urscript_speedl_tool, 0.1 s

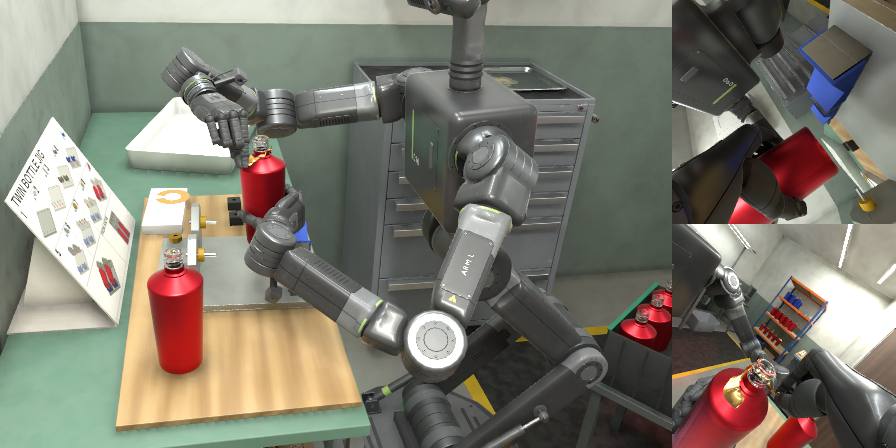R -148 468 1131, 29 87 -40, 52 -50 -70, 0, tips 14 41 125, 16 53 126, 6 44 68, -10 41 61, -21 40 55. L -110 587 1176, -58 9 81, -81 -2 -58, 70, tips 16 0 125, 21 -84 126, 4 -85 126, -12 -86 122, -26 -88 109. Base. Camera 762, 2 46 89, 100 -5 0

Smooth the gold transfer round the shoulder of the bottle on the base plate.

speedl(in_tool([0.009, 0.019, 0.007, 0.00, 0.00, 0.00]), a=5) # right
rq_move(255) # right
set_thumb([0.000, 0.000, 0.000]) # right
set_index([0.000, 0.000, 0.000]) # right
set_middle([0.000, 0.000, 0.000]) # right
set_ring([0.000, 0.000, 0.000]) # right
set_little([0.000, 0.000, 0.000]) # right
speedl(in_tool([-0.003, -0.017, 0.006, 0.13, -0.01, 0.02]), a=5) # left
rq_move(109) # left
set_thumb([0.000, 0.000, 0.000]) # left
set_index([0.000, 0.000, 0.000]) # left
set_middle([0.000, 0.000, 0.000]) # left
set_ring([0.000, 0.000, 0.000]) # left
set_little([0.000, 0.000, 0.000]) # left
set_base([0.000, 0.000, 0.00])
